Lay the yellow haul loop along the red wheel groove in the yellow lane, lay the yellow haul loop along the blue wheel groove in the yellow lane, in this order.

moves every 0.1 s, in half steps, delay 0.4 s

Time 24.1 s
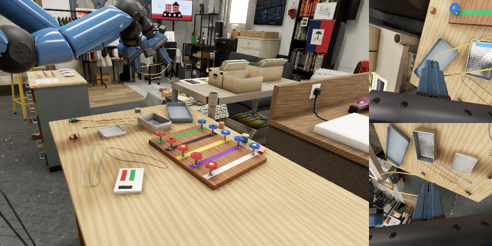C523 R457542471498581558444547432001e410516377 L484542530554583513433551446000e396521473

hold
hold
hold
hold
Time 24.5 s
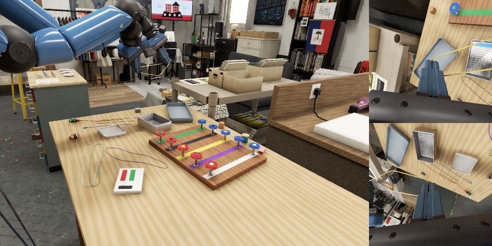C523 R457542471498581558444547432001e410516377 L484542530554583512433551446000e396521473

hold
hold
hold
hold
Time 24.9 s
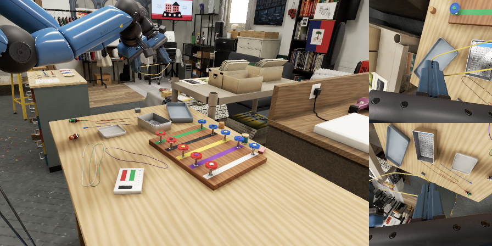C523 R457542471498581558444547432001e410516377 L484542530554583513433551446000e396521473

hold
hold
hold
hold
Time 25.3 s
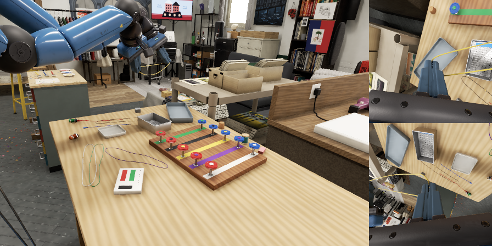C523 R457542471498581558444547432001e410516377 L484542530554583512433551446000e396521473

hold
hold
hold
hold
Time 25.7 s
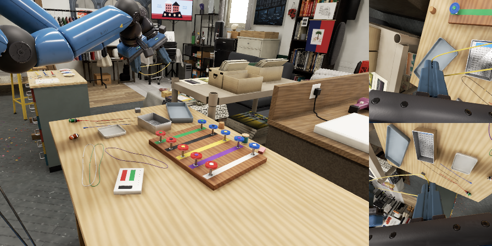C523 R457542471498581558444547432001e410516377 L484542530554583513433551446000e396521473

hold
hold
hold
hold
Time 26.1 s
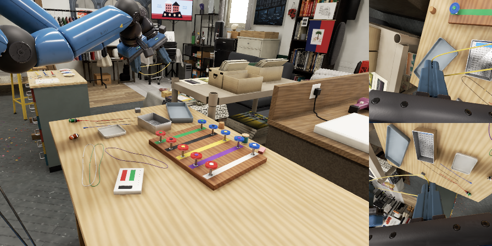C523 R457542471498581558444547432001e410516377 L484542530554583513433551446000e396521473

hold
hold
hold
hold
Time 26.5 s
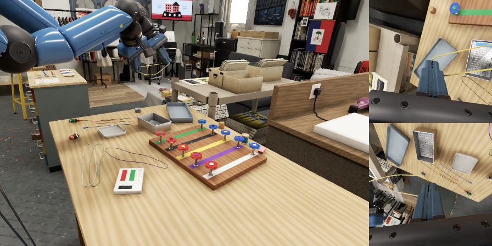C523 R457542471498581558444547432001e410516377 L484542530554583512433551446000e396521473

hold
hold
hold
hold
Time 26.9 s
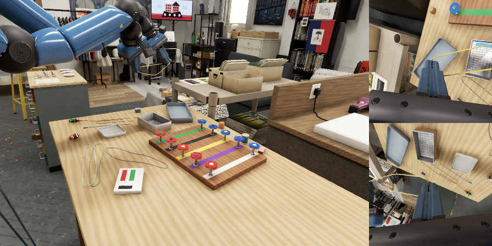C523 R457542471498581558444547432001e410516377 L484542530554583512433551446000e396521473

hold
hold
hold
hold
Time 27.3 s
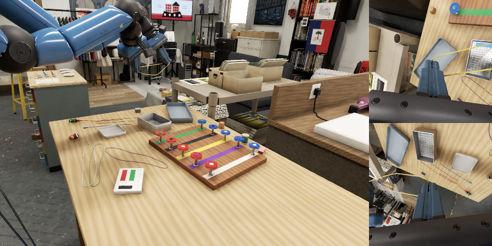C523 R457542471498581558444547432001e410516377 L484542530554583513433551446000e396521473

hold
hold
hold
hold
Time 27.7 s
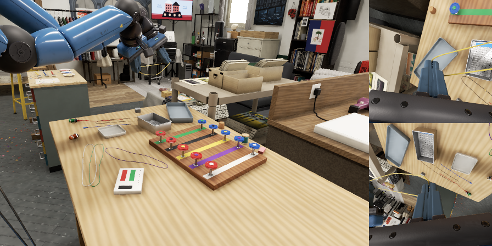C523 R457542471498581558444547432001e410516377 L484542530554583512433551446000e396521473

hold
hold
hold
hold
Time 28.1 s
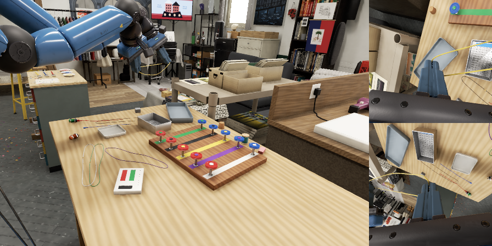C523 R457542471498581558444547432001e410516377 L484542530554583512433551446000e396521473

B501501496
B503504486
B507508471
B511512456
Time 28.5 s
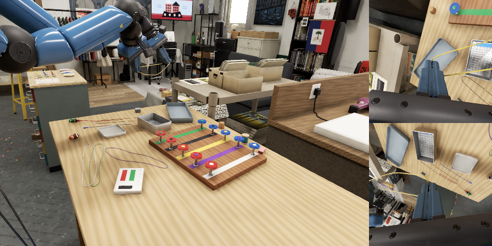C523 R457542471498581558444547432001e410516377 L484542530554583513433551446000e396521473

B515516444
B517518436
B518518433
B517518434
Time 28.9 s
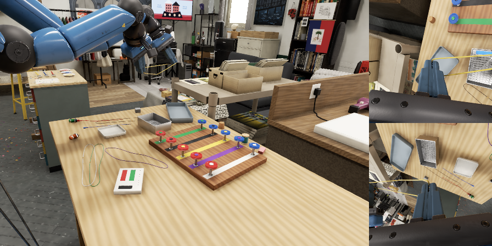C523 R467541464503581558439547437001e413516375 L498542521555583508429552452000e407521471

B515516441
B512513451
B509509465
L496496500500500498500 B505505481
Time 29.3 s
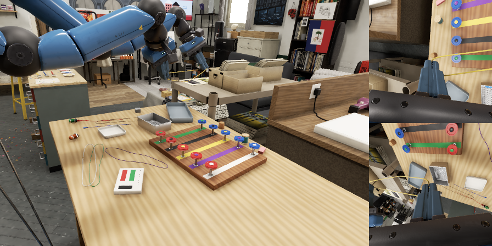C523 R491542445514582556427547450001e419516368 L533543495555583497421551467000e432521464

hold
hold
hold
hold
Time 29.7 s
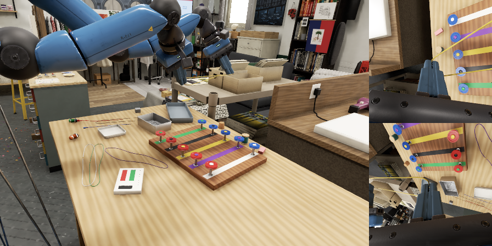C523 R501542432520581554422547459001e421516364 L549543476555583491418551476000e445521457

hold
hold
hold
hold
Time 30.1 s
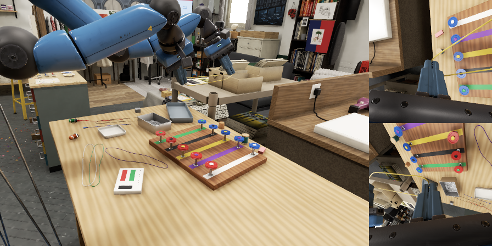C523 R500542432520581554422547459001e421516364 L548542476555583491418552476000e445521457

hold
R498500500
R498506500e500508500 L498506500e500508500
R500516500e500518500 L500518500e500518500
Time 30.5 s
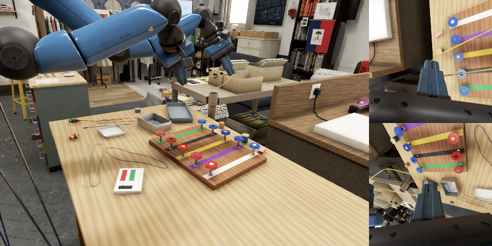C523 R501542432520581554422547459001e421516364 L548543476555583491418552476000e445521457

R500528500e500530500 L502530500e500530500
R500538500e500538500 L502538500e500538500
R500548500e498544498 L500546500e498542500
R500550500e498544498 L498550500e498544500
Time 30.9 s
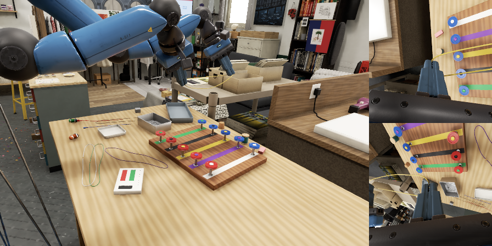C523 R500544432520581554422547459001e421518364 L548544476555583491418552476000e445523457

R498544498e500542498 L498546500e498542500
R498540498e500540500 L500540500e500540500
R500538500e500540500 L500538500e500540500
R500540500e500542500 L500540500e500542500
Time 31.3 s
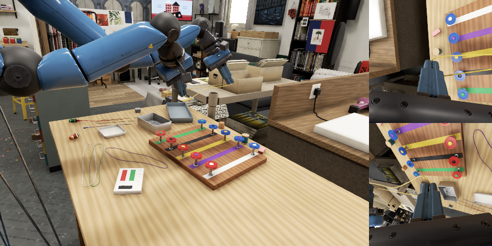C523 R501554432520581554422547459001e421527364 L548554477555583491418552476000e445532457

R500540500e500542500 L500540500e500542500
R498540500e500542500 L500542500e500542500
R498540500e500542500 L498542500e500542500
R498542498e500542500 L498540500e500542500
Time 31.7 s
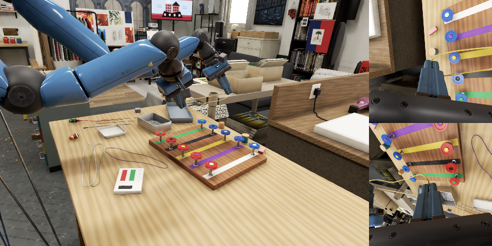C523 R501563432520581554422547459001e421536364 L548564476555583491418552476001e445541457

R500540498e500542500 L500538500e500540500
R500538500e500540500 L500538500e500540500
R500536500e500540500 L500538500e500540500
R498540500e500542500 L500540500e500540500
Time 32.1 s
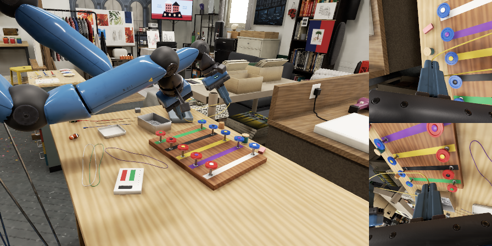C523 R501573432520582554422547459001e421546364 L548573476555583491418552476001e444551457

R498540500e500542500 L500538500e500540500
R498538500e500540500 L498538500e500540500
R500534498e500538500 L498536500e500540500
R500530498e502538500 L500530500e502538500
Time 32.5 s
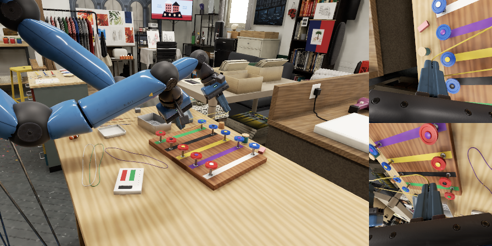C523 R501582432520581554422547459001e421555364 L548582476555583491418552476001e445560457

R500520500e502530500 L500518500e504528502
L500508500
R498500500
hold
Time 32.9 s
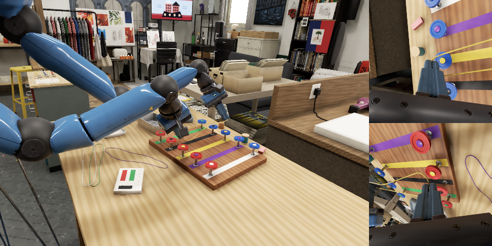C523 R501590432520581554422547459001e421563364 L548590476555583491418552476001e445568457

hold
hold
hold
hold
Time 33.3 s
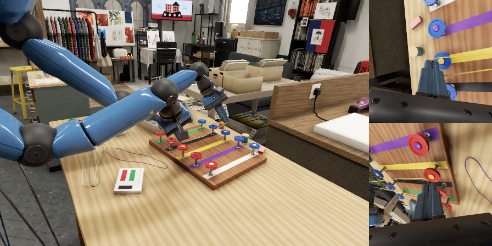C523 R501590432520581554422547459001e421565364 L548591476555583491418552476001e445570457

hold
hold
hold
hold
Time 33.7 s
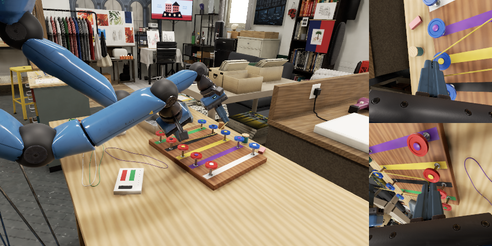C523 R501591432520581554422547459001e421565364 L548591476555583491418552476000e445570457

hold
hold
hold
hold
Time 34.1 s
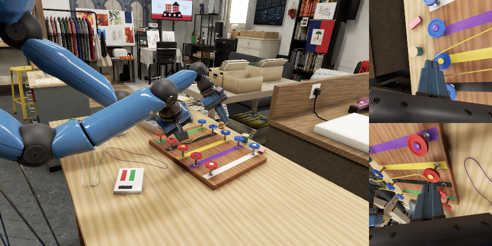C523 R501591432520581554422547459001e421565364 L548591476555583491418552476000e445570457

hold
hold
hold
hold
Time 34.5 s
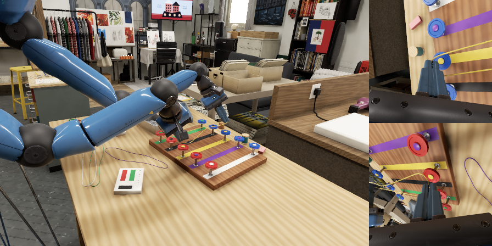C523 R501591432520581554422547459001e421565364 L548591476555583491418552476000e445570457

hold
hold
hold
hold
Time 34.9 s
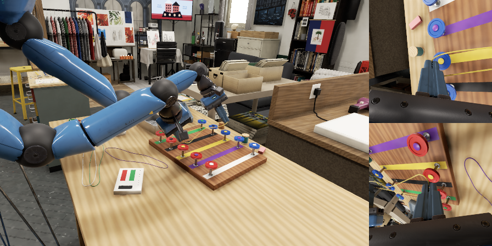C523 R501591432520581554422547459001e421565364 L548591476555583491418552476000e445570457

hold
hold
hold
hold
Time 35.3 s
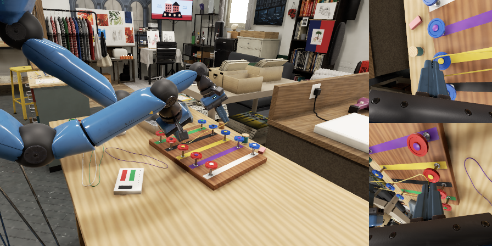C523 R501591432520581554422547459001e421565364 L548591476555583491418552476000e445570457

hold
hold
hold
hold
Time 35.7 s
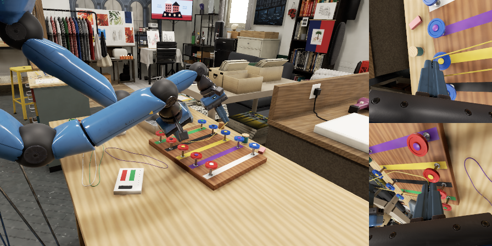C523 R501591432520581554422547459001e421565364 L548591476555583491418552476000e445570457

hold
hold
hold
hold
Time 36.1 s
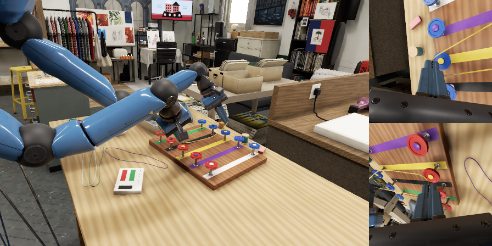C523 R501591432520581554422547459001e421565364 L548591476555583491418552476000e445570457

hold
hold
hold
hold
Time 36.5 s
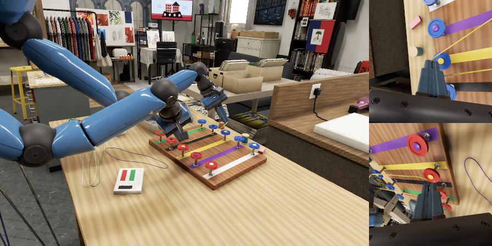C523 R501591432520581554422547459001e421565364 L548591476555583491418552476000e445570457

hold
hold
hold
hold
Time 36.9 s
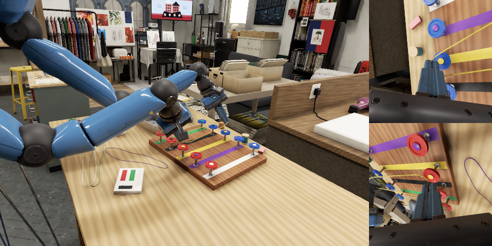C523 R501591432520581554422547459001e421565364 L548591476555583491418552476000e445570457

hold
hold
hold
hold
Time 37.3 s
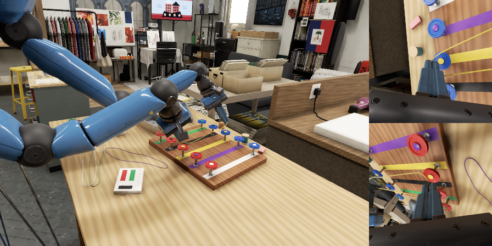C523 R501591432520581554422547459001e421565364 L548591476555583491418552476000e445570457

hold
hold
hold
hold
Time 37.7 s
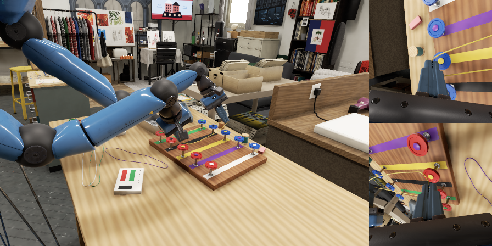C523 R501591432520581554422547459001e421565364 L548591476555583491418552476000e445570457

hold
hold
hold
hold
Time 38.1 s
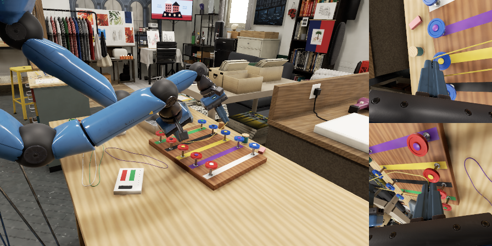C523 R501591432520581554422547459001e421565364 L548591476555583491418552476000e445570457

hold
hold
hold
hold
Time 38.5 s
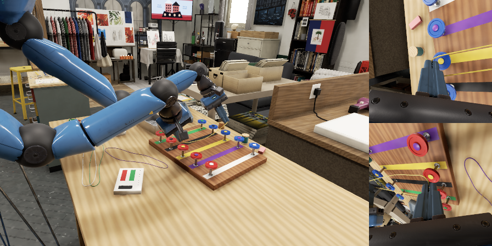C523 R501591432520581554422547459001e421565364 L548591476555583491418552476000e445570457

hold
hold
hold
hold
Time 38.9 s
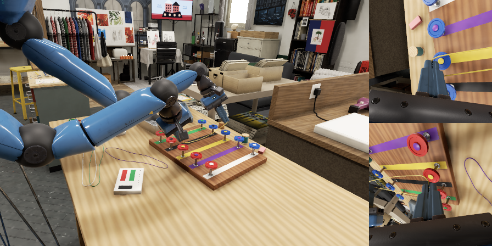C523 R501591432520581554422547459001e421565364 L548591476555583491418552476000e445570457

hold
hold
hold
hold
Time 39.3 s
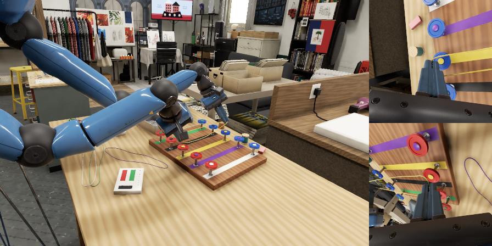C523 R501591432520581554422547459001e421565364 L548591476555583491418552476000e445570457

hold
hold
hold
hold
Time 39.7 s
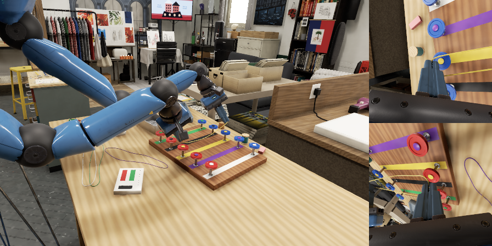C523 R501591432520581554422547459001e421565364 L548591476555583491418552476000e445570457

hold
hold
hold
hold
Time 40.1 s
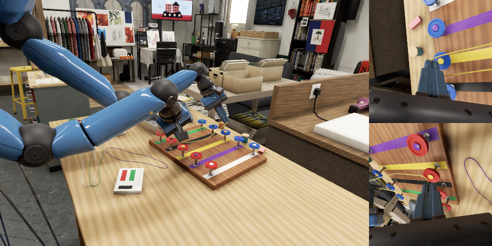C523 R501591432520581554422547459001e421565364 L548591476555583491418552476000e445570457

hold
hold
R500502500502500498500 L500500500498500500500
R500510498510506492500 L500504500490498502500
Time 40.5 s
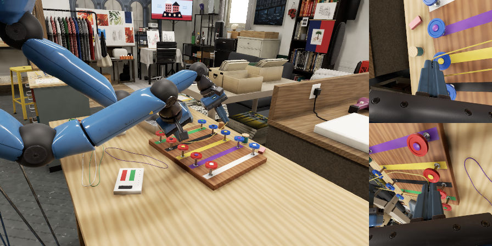C523 R501591432520581554422547459001e421565364 L548591476555583491418552476000e445570457

R498518498518514488500 L500508500482498502500
R498520498522516484500 L500512498478498502500
R498518498524514482500 L500512498478498502500
R498516498526514484500 L500510500480498502500
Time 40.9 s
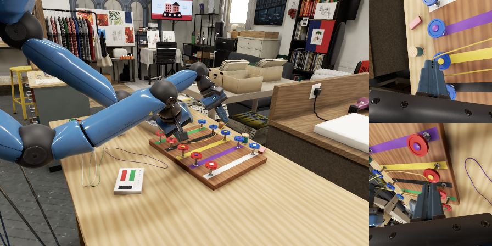C523 R501592432523579557422550462001e419568363 L548592476555583488418550473000e445570458

R498516498526516484500 L500508500480498500500
R498514498526514484500 L500506498482498500500
R498510498524514484500 L500504500486498500500
R500508498522512484500 L500504500488498500500
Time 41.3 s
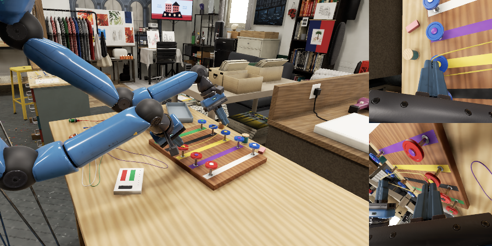C523 R500596432539564566426564481001e409579357 L548595476553581476417544465000e446568461

R500510498520508486500 L500506500488500500500
R498516500512500494500 L502512502486500500500
R498518500504492498500 L502516502484500500500
R498512500 L502510502490500500500
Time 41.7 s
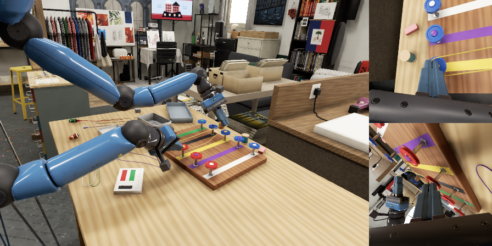C523 R500599431553546571433575501001e400587353 L549596476554578467418539458000e445567464

hold
hold
hold
hold
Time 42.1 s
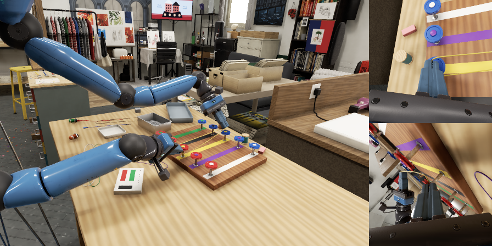C523 R500602431553540575436577504001e399588351 L549599476553574459418534455000e446565466

hold
hold
hold
hold
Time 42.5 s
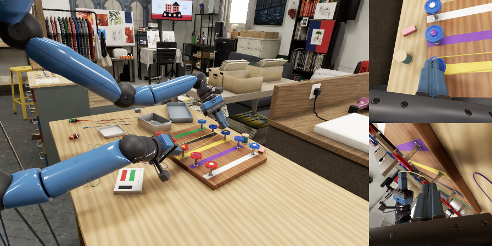C523 R500602431553540575436577504001e399588351 L549599476553574459418535455000e446565466

hold
hold
hold
hold
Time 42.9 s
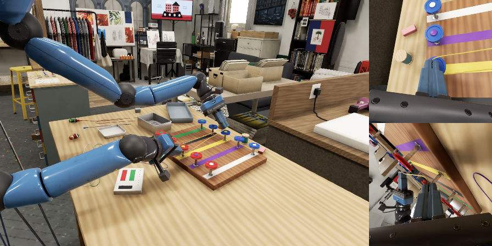C523 R500602431553540575436577504001e399588351 L549599476553574459418535455000e446565466

hold
hold
hold
hold
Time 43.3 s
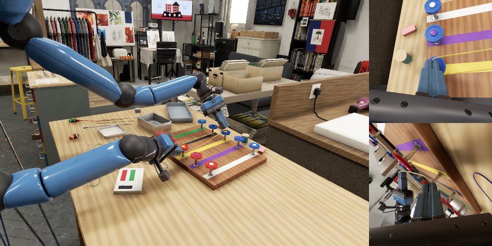C523 R500602431553540575436577504001e399588351 L549599476553574459418535455000e446565466

hold
hold
hold
hold
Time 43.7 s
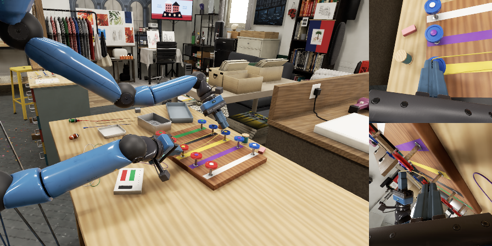C523 R500602431553540575436577504001e399588351 L549599476553574459418535455000e446565466

hold
hold
hold
hold
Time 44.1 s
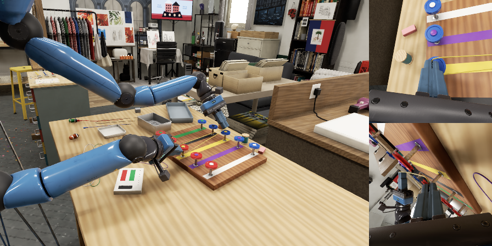C523 R500602431553540575436577504001e399588351 L549599476553574459418535455000e446565466

hold
hold
hold
hold
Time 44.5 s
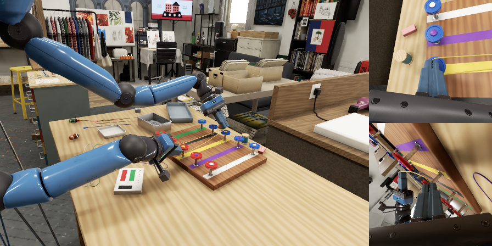C523 R500602431553540575436577504001e399588351 L549599476553574459418535455000e446565466

hold
hold
hold
hold
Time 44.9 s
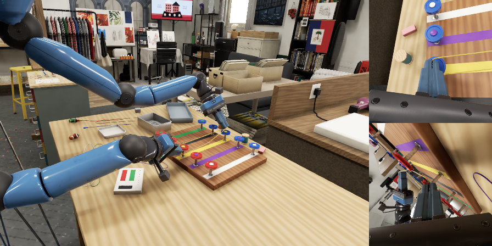C523 R500602431553540575436577504001e399588351 L549599476553574459418535455000e446565466

hold
hold
hold
hold
